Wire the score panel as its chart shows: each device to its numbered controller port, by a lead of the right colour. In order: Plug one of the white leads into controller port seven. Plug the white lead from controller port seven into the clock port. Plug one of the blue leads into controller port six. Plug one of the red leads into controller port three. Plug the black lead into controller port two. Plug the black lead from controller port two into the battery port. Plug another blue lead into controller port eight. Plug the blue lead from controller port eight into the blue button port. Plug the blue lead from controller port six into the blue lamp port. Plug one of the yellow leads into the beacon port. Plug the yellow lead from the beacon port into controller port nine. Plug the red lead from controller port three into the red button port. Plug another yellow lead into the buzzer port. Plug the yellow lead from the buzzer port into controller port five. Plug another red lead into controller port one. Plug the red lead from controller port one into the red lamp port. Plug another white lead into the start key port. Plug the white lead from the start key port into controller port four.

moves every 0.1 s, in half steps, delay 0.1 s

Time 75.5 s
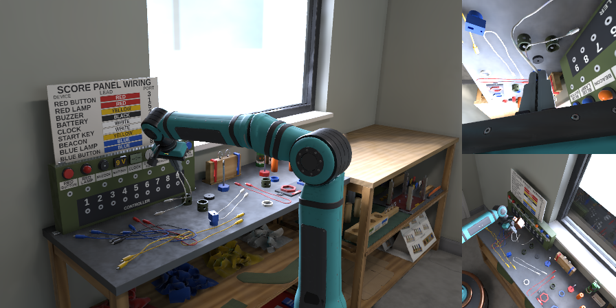C516 R453617594519581555406500533001

R584608420
R584608420
R584606420
R584606420
R585604418
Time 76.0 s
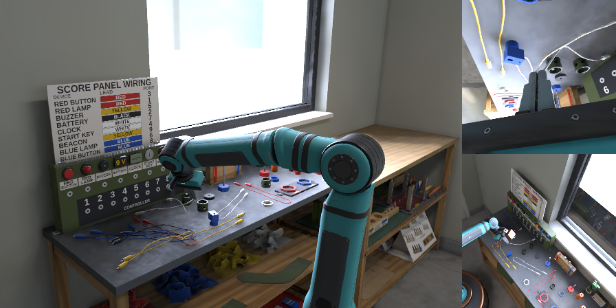C516 R469639578519581555406500533001

R584602420
R578596422
R570586431
R556566445
R540546461
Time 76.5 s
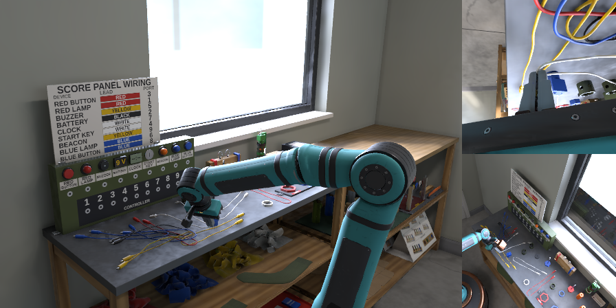C516 R482655566519581555406500533001

R524526478
R511512489
R506504494
hold
hold
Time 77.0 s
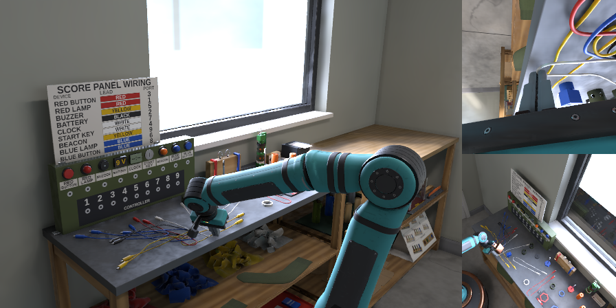C516 R486660562519582554406500533001

hold
R494490489
R484484479
R473476462
R461476451
R452480440
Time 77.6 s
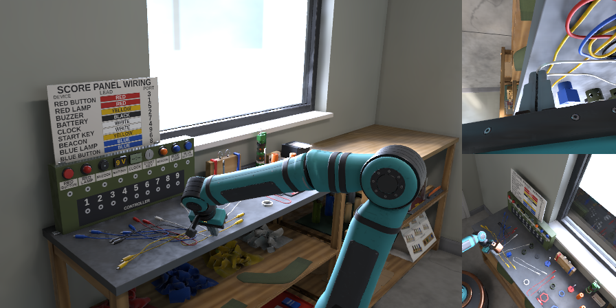C516 R484659560519582554406500533001

R448488439
R450498440
R452504446
R464508457
R474508469
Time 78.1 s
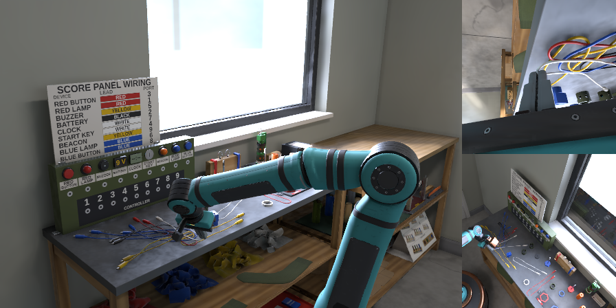C516 R474657549519581555406500533001

R486504480
hold
R499498496499500501500
R500498497
hold
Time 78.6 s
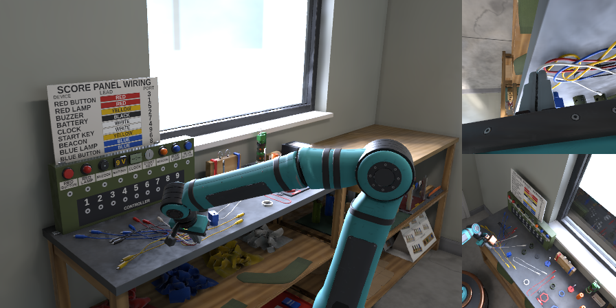C516 R471658546519582554406500533001

hold
R501498499500500500524
hold
hold
hold
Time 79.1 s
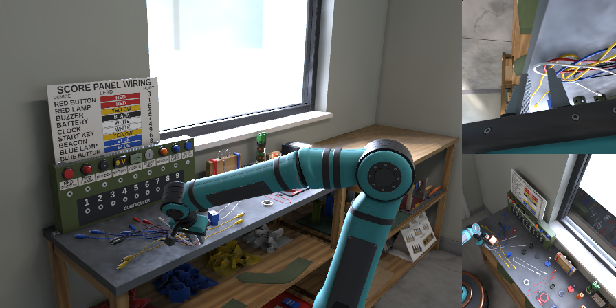C516 R471658545519582554406500533025

R500488494
R496468485
R488442486506492500500
R480420503511482497500
R475420540515472496500
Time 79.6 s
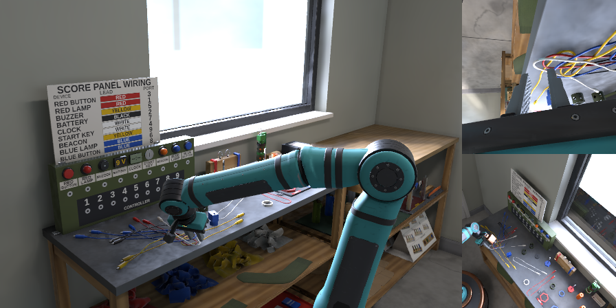C516 R470653544518581555405500532025

R473440580518468495500
R471462611520468497500
R472480629518472498500
R471488636518474498500
R471492642517474500500
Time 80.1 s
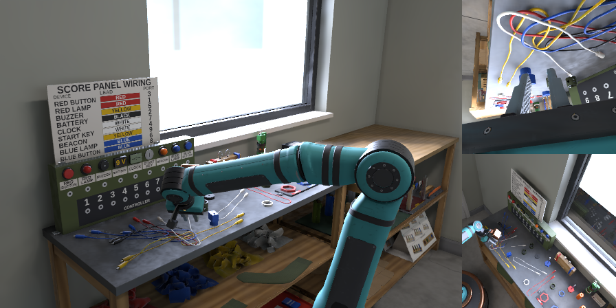C516 R464644562508574567401500512025

R471496645517474500500
R471500648517474500500
R471504648518472501500
R471510650520470503500
R472518643520468503500
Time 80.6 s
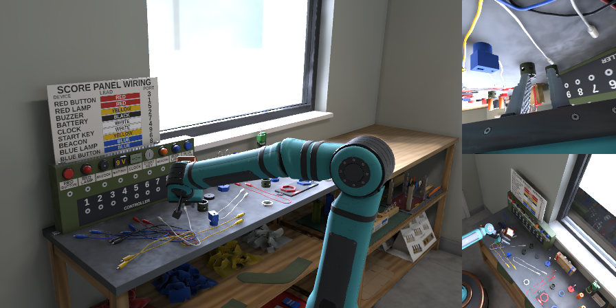C516 R459644590496567574400500495025

R474528631521468504500
R480532604518472504500
R487528574516478504500
R494522544511484503500
hold
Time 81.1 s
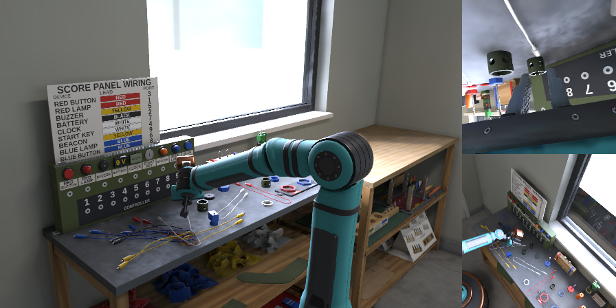C516 R455649608483559579402500479025

hold
hold
hold
hold
R499510513
R496522527
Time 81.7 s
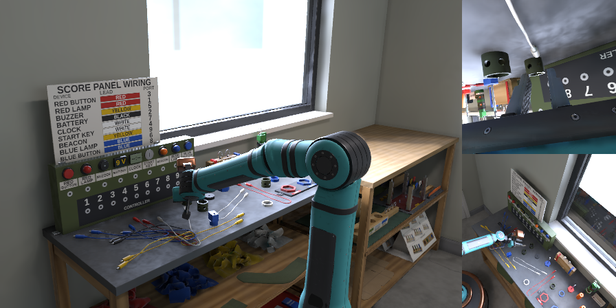C516 R455650610480557580403500476025

R495542534
R495554531
R497552520
R500540508
R500524503
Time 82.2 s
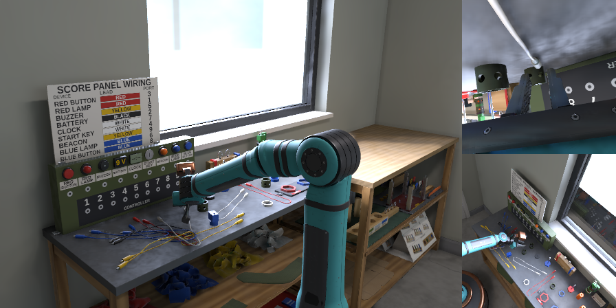C516 R454659615480557580403500476025

hold
hold
R501500499500500500475
hold
hold
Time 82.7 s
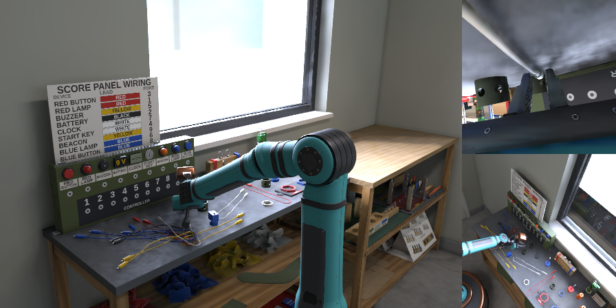C516 R454661615480557580403500476011

hold
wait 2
R503476497497498500500
R501456496494498500500
R501438496486494500500
R499436496479490502500
